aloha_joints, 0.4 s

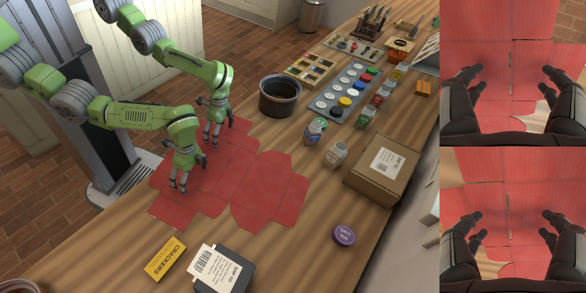R joints -12 0 43 54 41 -120 -34, 520 -103 34, 0 -1 -100, 4 100 -1, 102, tips 19 -60 147, 18 58 147, -18 57 146, -18 -58 147. L joints -11 -8 62 38 37 -112 -45, 516 113 36, 0 -1 -100, 4 100 -1, 101, tips 18 58 147, 18 -58 147, -18 -58 147, -18 57 147. Torso joints 734. Base. Camera 813 -455 727, -29 57 -77, 89 46 0
[-0.190, -0.136, 1.077, 0.668, 0.642, -1.954, -0.782, 0.80, 0.018, 0.058, 0.147, 0.018, -0.058, 0.147, -0.018, -0.058, 0.147, -0.018, 0.057, 0.147, -0.216, 0.000, 0.759, 0.938, 0.709, -2.100, -0.597, 0.81, 0.019, -0.060, 0.147, 0.018, 0.058, 0.147, -0.018, 0.057, 0.146, -0.018, -0.058, 0.147, 0.734, 0.000, 0.000, 0.000]

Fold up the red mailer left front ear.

[-0.171, -0.199, 1.114, 0.703, 0.660, -1.972, -0.796, 0.60, 0.018, 0.049, 0.147, 0.018, -0.041, 0.143, -0.018, -0.040, 0.141, -0.018, 0.038, 0.139, -0.234, 0.015, 0.751, 0.924, 0.704, -2.091, -0.588, 0.59, 0.019, -0.048, 0.147, 0.018, 0.040, 0.141, -0.018, 0.039, 0.140, -0.018, -0.039, 0.141, 0.734, 0.000, 0.000, 0.000]
